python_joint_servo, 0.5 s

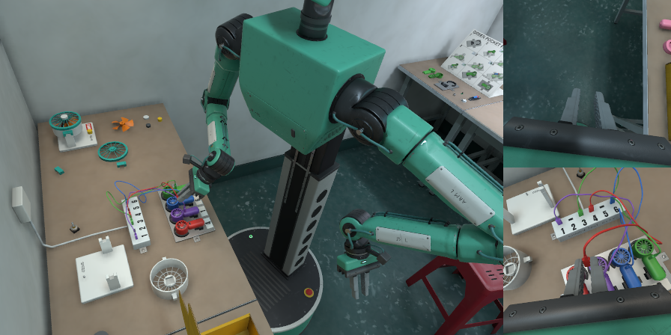R joints -12 28 -49 124 -32 -92 -96, 339 -198 154, 55 -35 -76, -53 -85 1, 11. L joints -12 79 -65 140 -3 -90 -29, 167 439 193, 20 51 -84, 93 -37 -1, 22. Torso joints 847. Base. Camera 795 531 1126, -54 -49 -69, -73 67 9
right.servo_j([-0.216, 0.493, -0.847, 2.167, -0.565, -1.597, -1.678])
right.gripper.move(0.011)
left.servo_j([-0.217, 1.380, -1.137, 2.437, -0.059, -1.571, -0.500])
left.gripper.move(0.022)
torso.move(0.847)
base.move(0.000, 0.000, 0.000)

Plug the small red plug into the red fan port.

right.servo_j([-0.218, 0.484, -1.042, 1.919, -0.906, -1.360, -1.525])
right.gripper.move(0.000)
